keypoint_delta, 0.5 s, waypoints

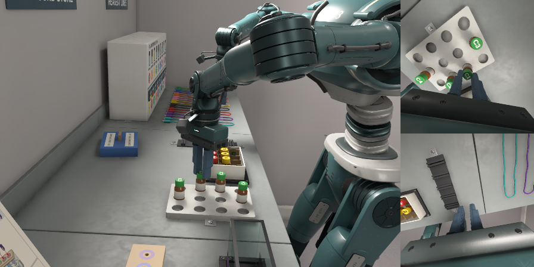R 92 288 1207, 1 100 0, 2 0 100, 13. L 23 365 792, 1 100 -1, -69 1 72, 20. Base. Camera 426, 2 32 95, 100 -5 0

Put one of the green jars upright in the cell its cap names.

R500500500 L500479500514500486486500515
